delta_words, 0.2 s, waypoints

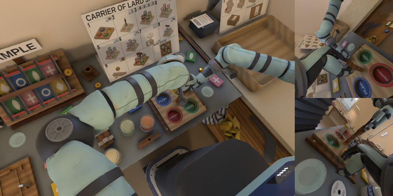R 259 624 341, -19 98 -11, -84 -22 -50, 36, tips 13 15 104, 18 63 105, 3 64 105. L 171 516 270, -2 100 0, -85 -1 -53, 18, tips 13 -19 104, 13 -60 105, 5 -37 53. Base. Camera 656, 5 91 41, 100 -6 0

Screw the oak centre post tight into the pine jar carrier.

R down 5 tipright 1 open 3t500500500i499500500m500506502 L right 1 up 1 near 1 ccw 24 tipright 1 open 2t500502500i500499500m500500503 B500500500
